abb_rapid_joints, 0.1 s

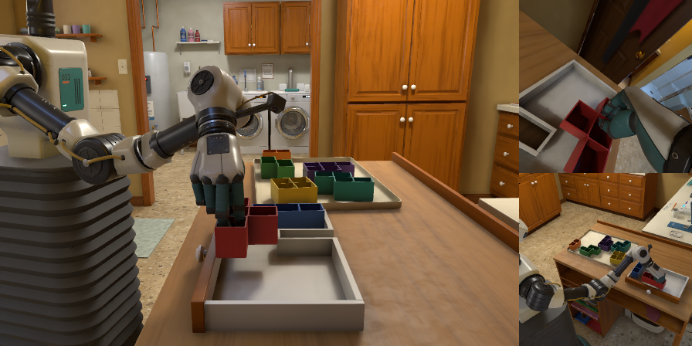R joints 57 3 63 -33 -95 61, 649 -354 86, 8 -1 -100, 33 -94 3, 0, tips 14 40 123, 21 51 125, 2 50 124, -10 40 62, -21 38 54. Torso joints 289. Base. Camera 845 -906 314, -26 93 -25, 96 27 -1
MoveAbsJ [57.5,2.9,62.9,-32.9,-94.9,61.3], vmax, fine, tool0;
g_MoveTo 0.0;
Set_thumb [14.0,40.0,123.5];
Set_index [21.1,51.4,125.4];
Set_middle [1.7,50.3,123.7];
Set_ring [-9.6,40.2,61.9];
Set_little [-20.6,38.2,54.2];
Set_torso [289.0];
Set_base [0.0,0.0,0.0];

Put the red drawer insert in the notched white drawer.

MoveAbsJ [57.1,3.0,62.9,-32.7,-94.6,61.5], vmax, fine, tool0;
Set_thumb [19.2,68.2,109.1];
Set_index [19.6,35.8,118.3];
Set_middle [5.3,39.2,117.1];
Set_ring [-9.8,39.9,62.6];
Set_little [-20.1,38.2,54.0];
